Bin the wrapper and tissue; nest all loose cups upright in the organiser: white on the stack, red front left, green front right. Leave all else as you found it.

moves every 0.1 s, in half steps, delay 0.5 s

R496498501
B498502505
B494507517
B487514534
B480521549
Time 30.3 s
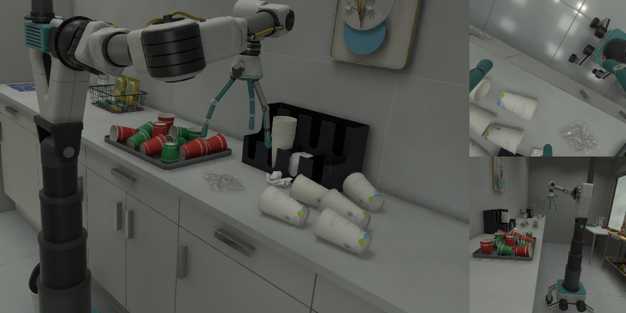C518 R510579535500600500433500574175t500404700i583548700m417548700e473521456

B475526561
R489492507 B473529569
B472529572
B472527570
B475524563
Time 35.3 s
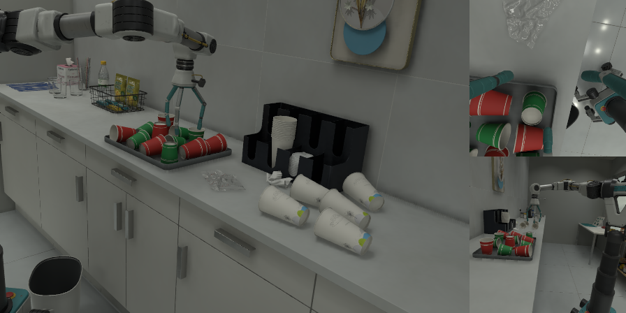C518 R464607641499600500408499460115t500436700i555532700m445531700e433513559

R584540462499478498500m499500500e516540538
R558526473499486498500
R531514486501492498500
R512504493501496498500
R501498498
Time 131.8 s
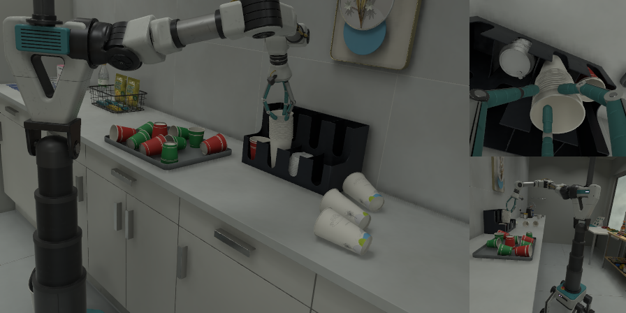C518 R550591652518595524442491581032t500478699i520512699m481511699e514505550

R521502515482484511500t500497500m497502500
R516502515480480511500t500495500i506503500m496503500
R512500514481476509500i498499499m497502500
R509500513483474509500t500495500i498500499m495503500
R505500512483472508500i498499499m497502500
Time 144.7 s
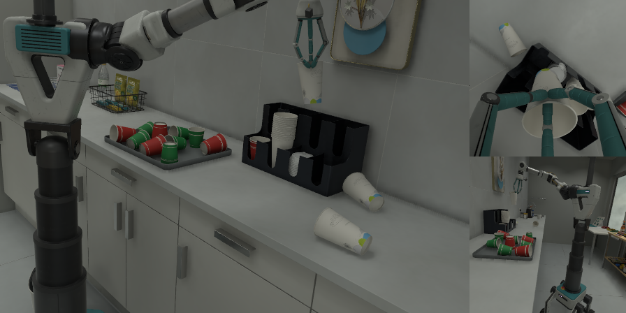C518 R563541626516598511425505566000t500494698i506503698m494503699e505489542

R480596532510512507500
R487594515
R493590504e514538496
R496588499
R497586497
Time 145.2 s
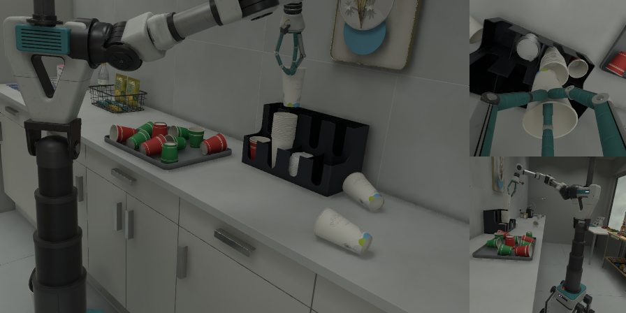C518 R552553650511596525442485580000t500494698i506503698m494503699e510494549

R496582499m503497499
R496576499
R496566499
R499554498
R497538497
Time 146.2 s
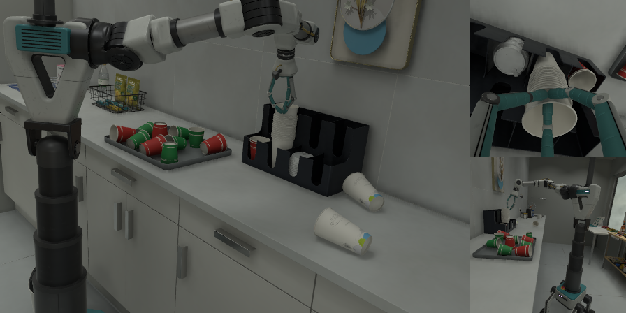C518 R550587653509596528445481581001t500494698i506503698m494503699e513504549

Rt500500499i500500499m501499499
Rt500499500i501500500m500500499
Rt500496500i504502500m496502500
hold
hold
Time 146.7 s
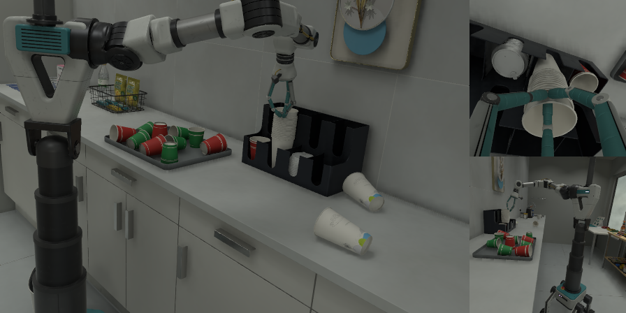C518 R550590653509596528445481581003t500493699i507503699m493504700e514504549

Rt500498500m498501500
Rt500498501i501501501
Rt500498501m499501500
Ri501501501
Ri500501500
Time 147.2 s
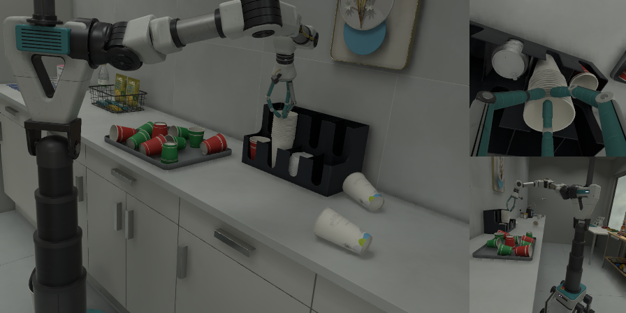C518 R550590653509596528445481581012t500489698i511505699m489506699e514504549

Rt500499500
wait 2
R496490499
R494482498
R486464498501494498500
R470450495499486496500t500497500i503502500m497502500
R446432492495474494500t500496500i504502500m496502500e492490485
R421422493492462491500e491488483
R398422501490448491500i502501500
R381430515489438488500
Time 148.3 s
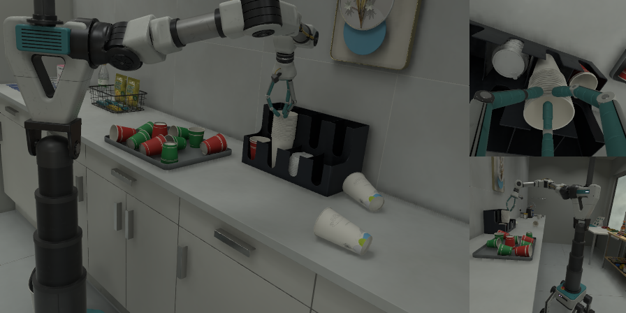C518 R550588653509596528445481581016t500485699i512507699m488507699e513504548

R370446538487432488500
R369464563487432488500
R374482581488434490500
R379492591490436491500e542572617
R396496582492444493500
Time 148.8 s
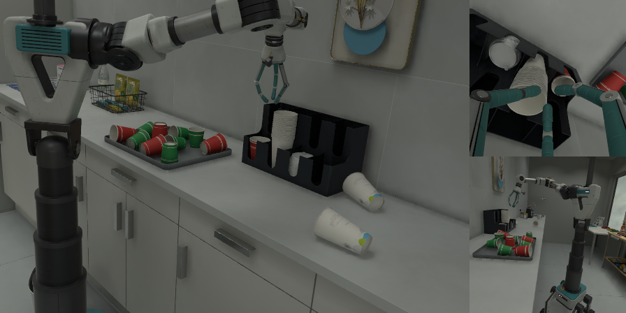C518 R536575652508596526427488567025t500481699i516509699m484509699e511500545

R415496567495454494500
R435496551497464497500e511538574
R443494544497470497500e495476553
R444492542497470495500e479424544
R434500553497464495500e466400557
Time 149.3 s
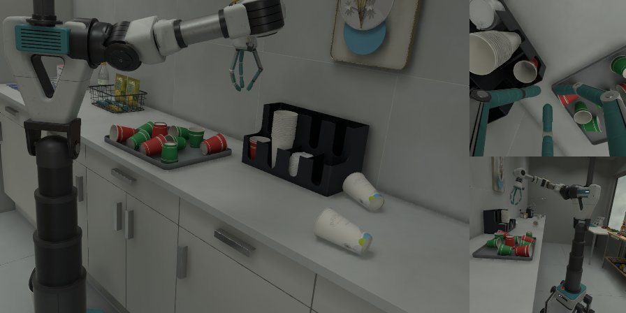C518 R511570666505598521403499526025t500481699i516509699m484509699e516504559

R418514572495450494500e457402581
R414540587495438496500
R418568594493432496500
R435596593495428496500
R450616590495428496500
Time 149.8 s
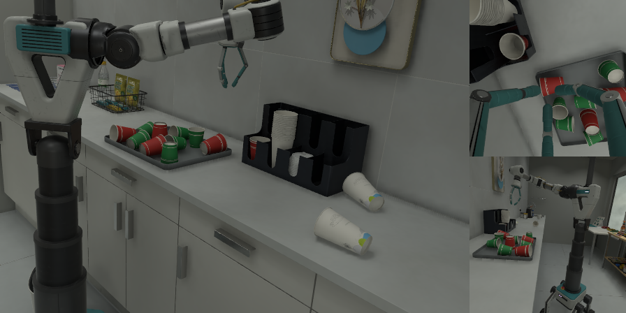C518 R498570676503598518400503501025t500481699i516509699m484509699e518507576

R459632588497426497500
R464640587497426497500
R465636583499428498500
R469624576499434498500
R474600561500446500500
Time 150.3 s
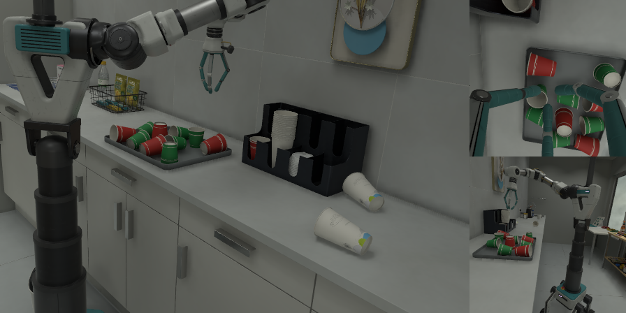C518 R482581694500599513409505458025t500481699i516509699m484509699e508491598

R481572542500462500500
R488542526502476501500
R493518510
hold
hold
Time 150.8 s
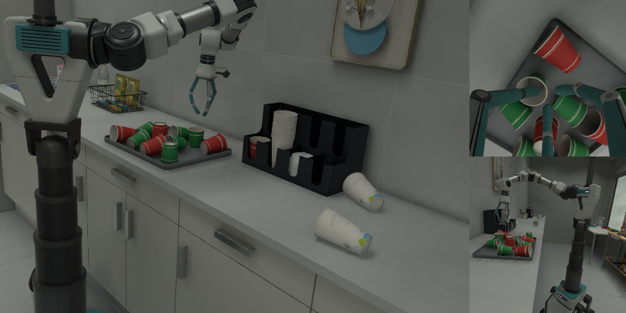C518 R475609711496600508441504419025t500481699i516509699m484509699e500499623

R499498498
hold
hold
hold
R499496496
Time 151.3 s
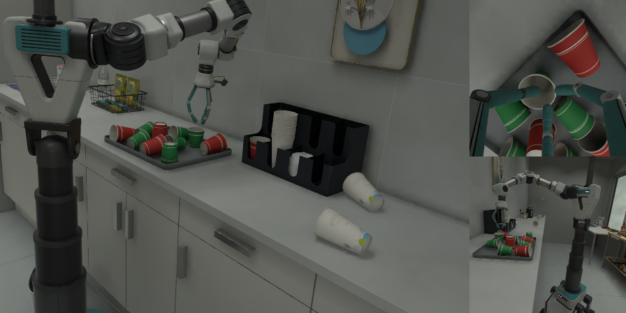C518 R473616716495600508453504412025t500481699i516509699m484509699e496505631

hold
hold
R499498496
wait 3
R497504497
R495514496e503518505
R495528496e501524511
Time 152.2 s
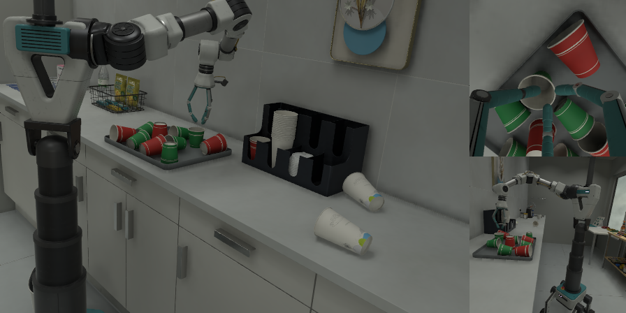C518 R473616716495600508453505412025t500481699i516509699m484509699e496505631

R494540498e500530513
R496542499e497528516
R496542499e497530516
R496536499e495524515
R496532499e494518515
R496522501e492510512
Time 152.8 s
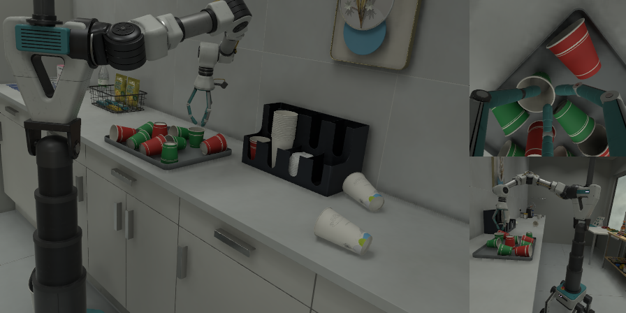C518 R473620716495600508453504412025t500481699i516509699m484509699e497506632

R496514501e490504514
R496508499e493504508
Re496504505
hold
Rt500502500i498499500m502499500
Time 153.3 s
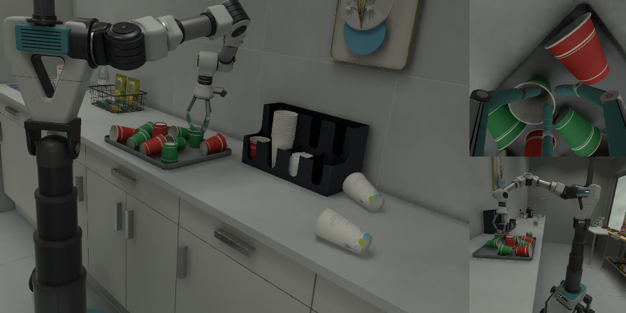C518 R472628716495600508453504412025t500481699i516509699m484509699e496510634

Rt500504500i496498500m504498500
Rt500504500i496498500m504498500
Rt500504500i496498500m504498500
Rt500504500i496498500m504498500
Rt500504500i496498500m504498500
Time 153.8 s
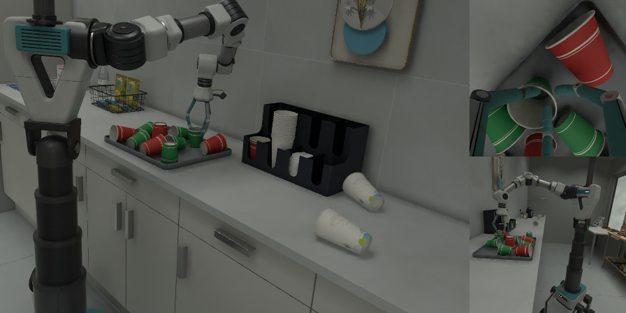C518 R472630716495600508453504412025t500481699i516509699m484509699e494510636

Rt500504500i496498500m504498500
Rt500504500i496497500m504498500
Rt500504500i496497500m504497500
Rt500505500i500499500m504497500
Rt500505500m504498500
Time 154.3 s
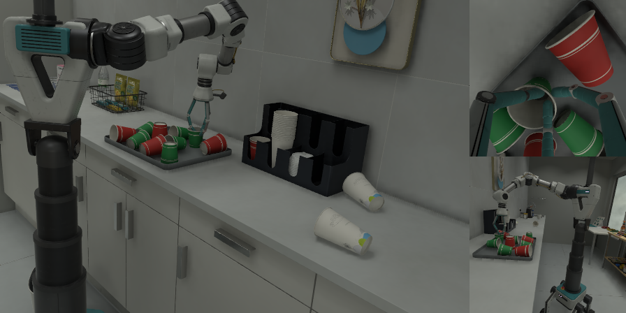C518 R472630716495600508453505412011t500488699i510506699m490506699e494510636

Rt500502499i495498498m504499498
Rt500504497i490495496m507496496
hold
R499496498t500505498i491495497m507496497
R499490498
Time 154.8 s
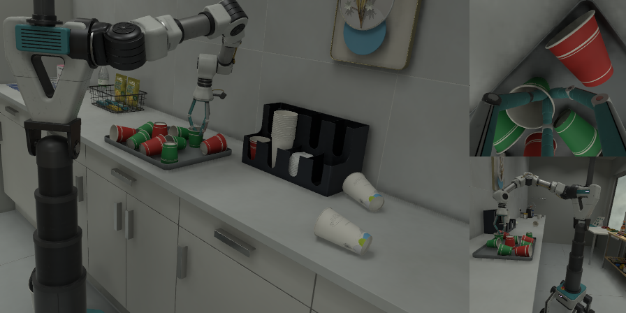C518 R472630716495600508453505412002t500494700i508504700m494503700e494510636

R497480497
R497460497
R497440497
R497422497
R497416497
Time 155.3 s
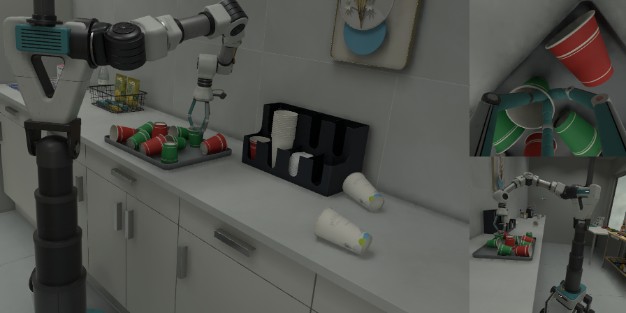C518 R472630716495600508453504412000t500494699i506503699m495502699e494510636

R497426497
R499442498
R498464499e504498495
Re504506499
hold
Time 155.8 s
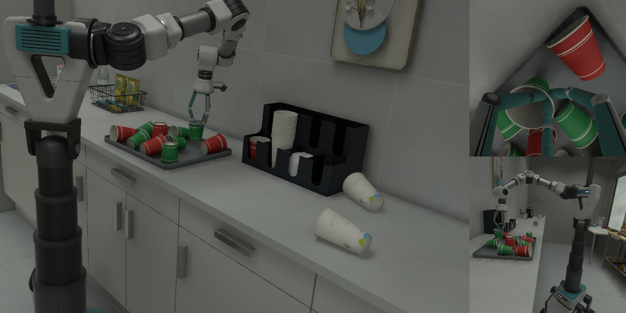C518 R472620716495600508453505412000t500494699i506503700m495502699e495505634

hold
hold
R502488486500502500500
R510476474500506500500
R522456454498514499500
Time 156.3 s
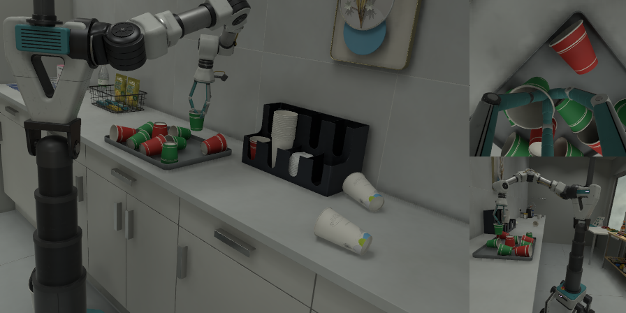C518 R472611716495600508453505412000t500494699i506503700m495502699e495501631

R532436434498520499500
R544416415498528499500
R551402398498532499500
R556394389498536499500e555480370
R557392386498536499500e555496366
R561396387498536499500
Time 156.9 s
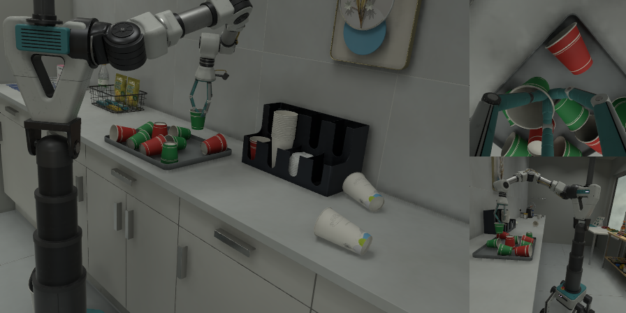C518 R474609713495600508450504413000t500494699i506503700m495502699e497499627

R565404388496536499500
R569422393496534499500
R574440399496532499500e541564391
R575460408496530499500e538582407
R577478417496528499500e523556415
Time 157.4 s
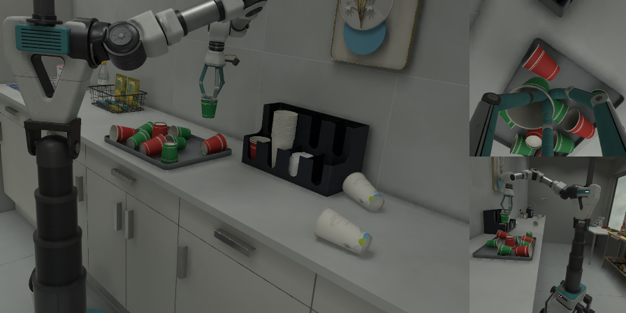C518 R485590694497600509433504426000t500494699i506503700m495502699e507493604

R577490423496526499500e503508420
R585494417497526497500e488470413
R599494406499530498500e479456404
R611496393501534498500e474460398
R621498388500536500500
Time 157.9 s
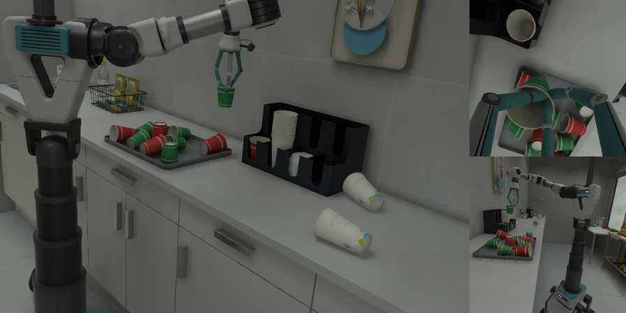C518 R500575673498600509417504444000t500494699i506503700m495502699e516502578

R622498386500536500500
R624498387500536500500
R624500387499536498500
R623500388499538498500
R624510397501538498500
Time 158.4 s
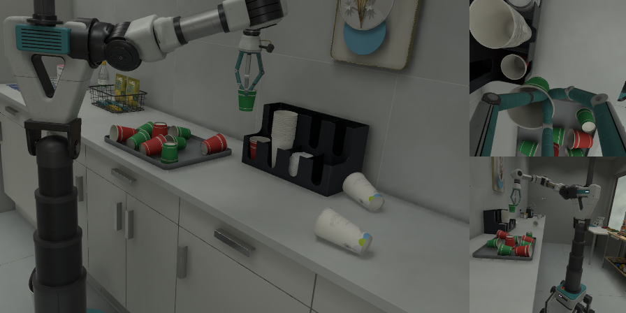C518 R518573656501600508408504462000t500494699i506503700m495502699e514499560

R624526412501538498500
R624552433501538498500e518538503
R619578456501538498500
R611600479501536498500
R598610492501532498500
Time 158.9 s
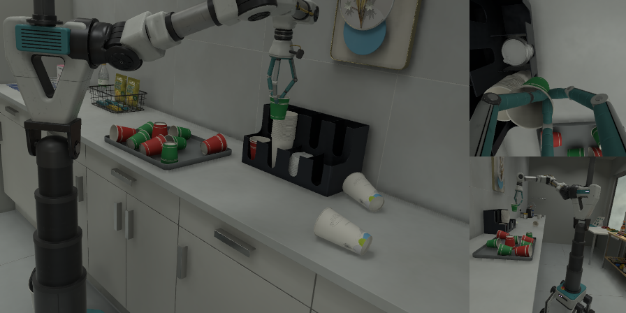C518 R544574633503600508401504487000t500494699i506503700m495502699e508494544

R575610499501526498500
R552604501501518498500
R529598500501512498500
R513592500
R502588499
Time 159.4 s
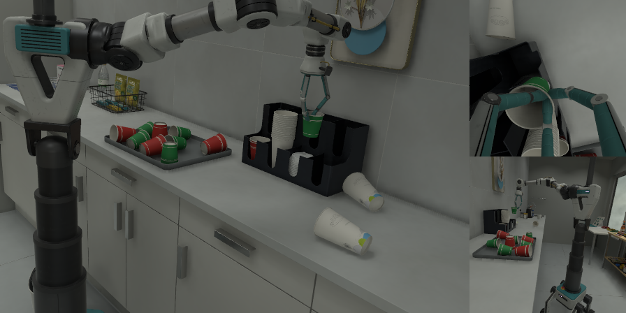C518 R570585619505600508401503514000t500494699i506503700m495502699e510500543

R496586499
R496582499
R496576499
R496566499
R496552501
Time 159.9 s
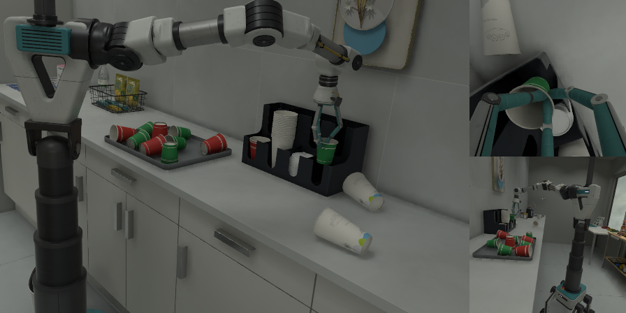C518 R582607619506600508404503527000t500494699i506503700m495502699e516509551

R496536501
R496522499
R496512499t500504499i493496497m506497498
Rt500501500i497499499m502499499
Rt500496501i502501500m497502500
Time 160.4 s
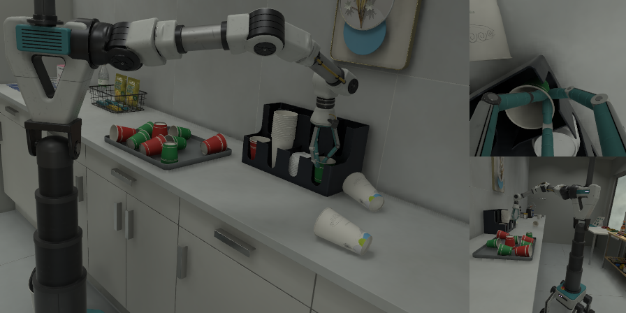C518 R582624619506600508404504527000t500494699i506503700m495502699e518515554

Rt500495500i503502500m496503500
Ri503502500
Rt500498500
R498496499t500496500i504502500m496502500
R499496502i503502500
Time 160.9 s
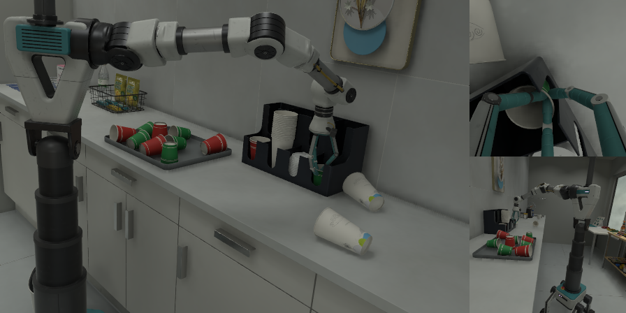C518 R582630619506599508404504527000t500494699i506503700m495502699e518517556

R501496502m497502500
R501498504
R501498502
hold
hold
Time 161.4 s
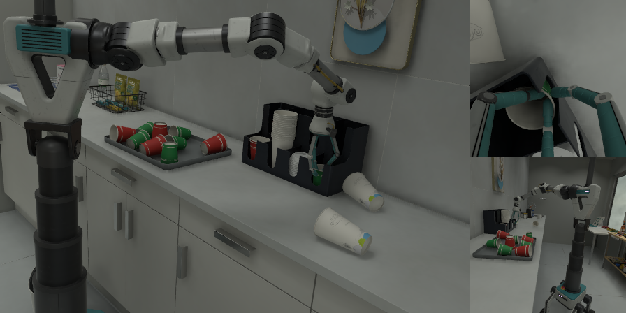C518 R582630619506599508404504527011t500488699i511506700m490505699e519517556

hold
hold
hold
R496496501
hold
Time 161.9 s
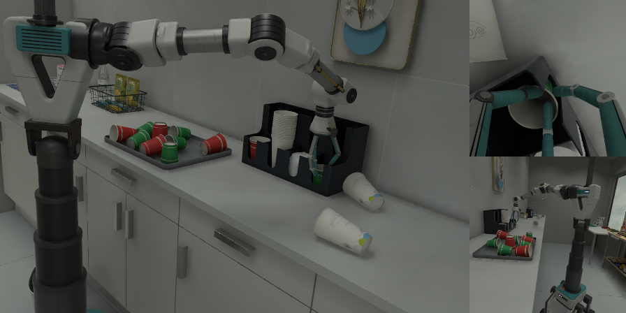C518 R583630620506599508404504527017t500486699i513507700m487507699e519518557

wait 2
R496492499
R496484499
R496470499e501506498
R496456499e498500493
R496438501499498498500e498494493
R495426496t500497500i503502499m497502500e496484493
R494418486493494496500t500493500i506503499m494503500e493478488
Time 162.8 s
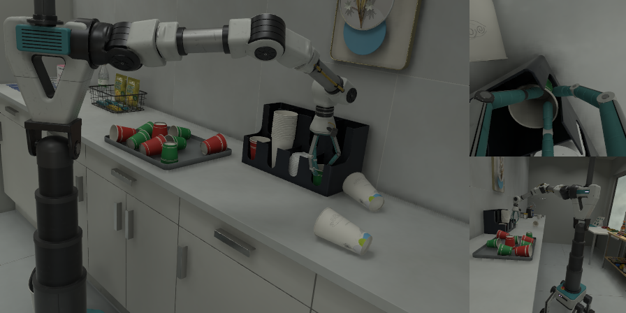C518 R583630620506599508404504527017t500486699i513507700m487507699e519518557

R493418469490490493500i505503500
R488428442486484490500
R484442414483480489500
R480462385479476487500
R478480364477476487500
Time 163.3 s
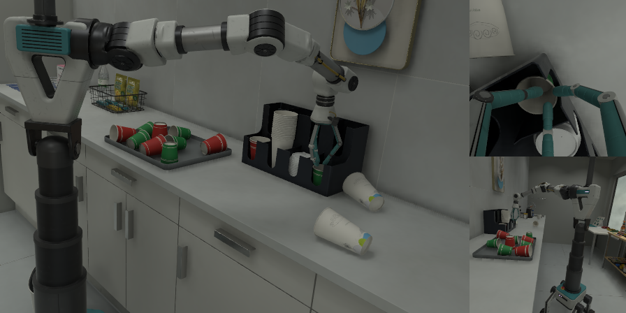C518 R582620620507599507404505526020t500484699i514508699m486508699e518515554

R476492351475476486500e458452437
R475496346474476488500
R475498345474474488500
R476498343474476490500
R475500345474476490500e456464451
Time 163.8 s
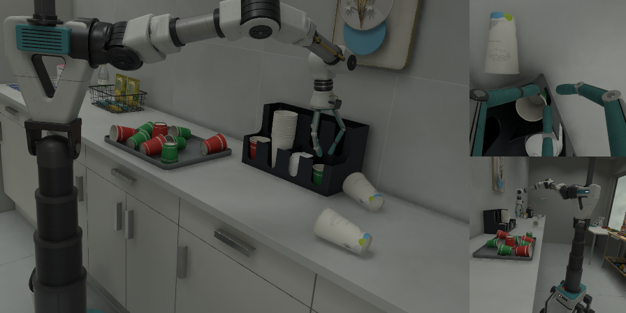C518 R581608605515599498402515513030t500479699i518510699m482510699e513504545

R475500346471476491500e457470456
R476504351471476491500
R477508360471478491500
R480516379475480493500
R484524406476482495500
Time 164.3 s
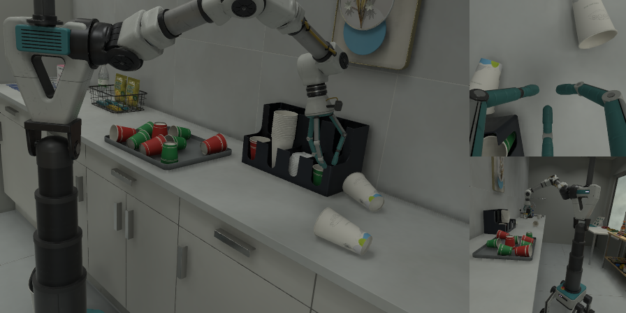C518 R577607572525595484403524492030t500479699i518510699m482510699e502492532

R487528438482486497500
R492528464486492498500
R494518484492496498500
hold
hold
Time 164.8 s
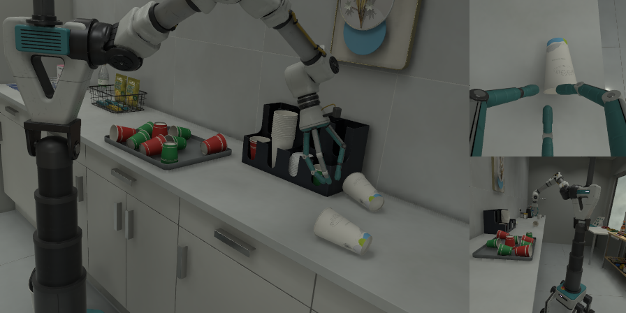C518 R573609542534589471408526472030t500479699i518510699m482510699e492484524

R497498503
hold
hold
hold
hold
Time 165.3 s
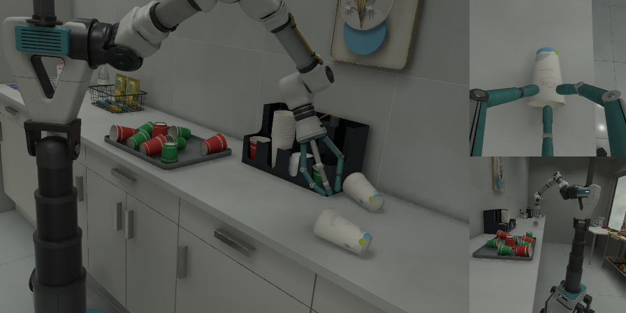C518 R572613535537586466410525465030t500479699i518510699m482510699e493484526

R499498504
R498498506
hold
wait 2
R498504501
R500514500
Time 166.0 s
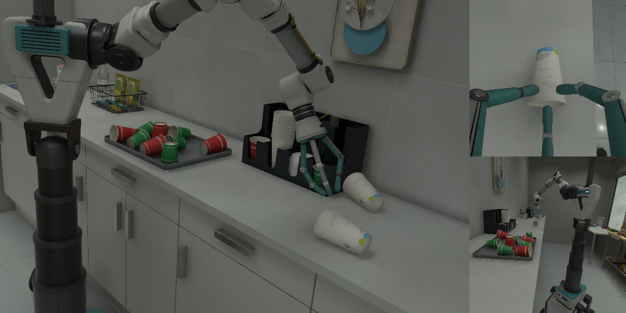C518 R573613535537586466410525465030t500479699i518510699m482510699e493484526

R500530500e525532506
R502540499e531538507
R502548499e535542510
R503548497e533542514
R503542497e530540513
R506532493
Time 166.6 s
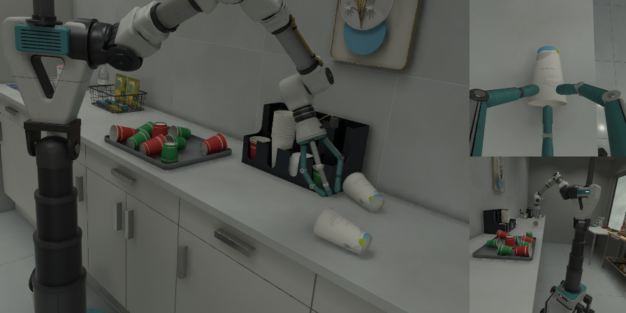C518 R573615536537586466410525465030t500479699i518510699m482510699e494484527

R509520492
R507510492
hold
R501498498
hold
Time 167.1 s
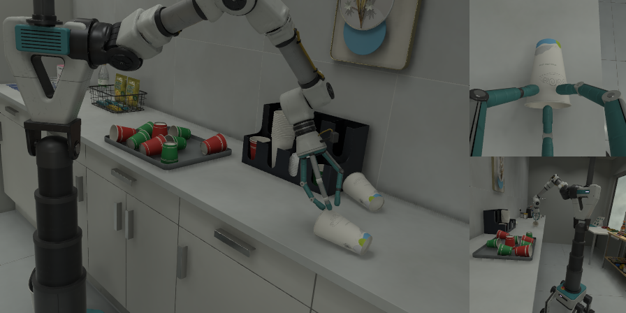C518 R574624535537586466410525465030t500479699i518510699m482510699e499490528

Rt500502500i498499500m502499500
Rt500504500i496498500m504498500
Ri496498500
Rt500504500i496498500m504498500
Rt500504500i496498500m504498500
Rt500504500i496498500m504498500
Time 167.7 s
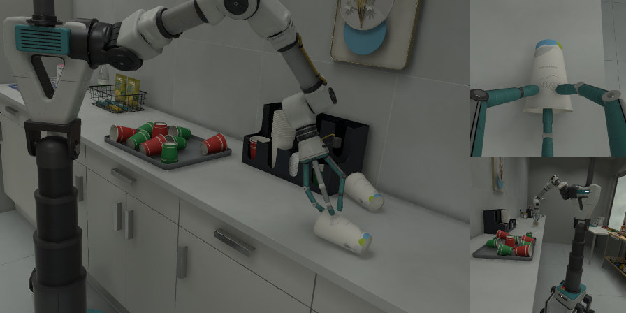C518 R576627533537586466410525465030t500479699i518510699m482510699e500492529

Rt500504500i496497500m504498500
Rt500504500i501500500m504498500
Rt500504500i501501500m504498500
Rt500504500m499500500
Rt500502499i495497498m504497498
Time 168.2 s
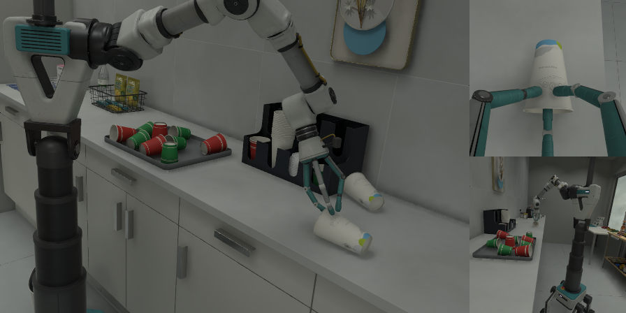C518 R576627533537586466410525465018t500485699i513508699m487508699e500492529

Rt500504498i491495497m507495497
hold
R501490498
R504482495
R512468489
